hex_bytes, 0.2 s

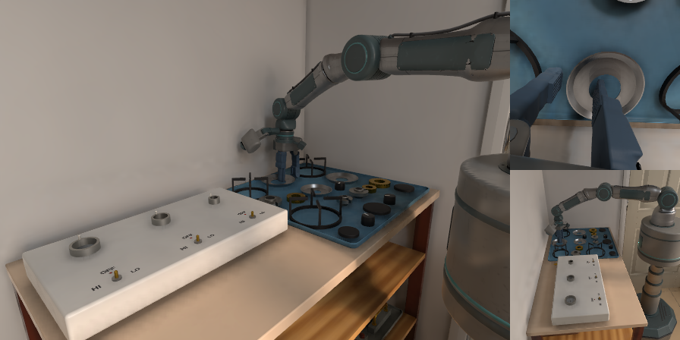R 90 371 1142, -6 100 -3, -81 -7 -58, 52. Base. Camera 387, -1 28 96, 100 3 0

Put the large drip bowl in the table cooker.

8017FB8078008008006C1800800800
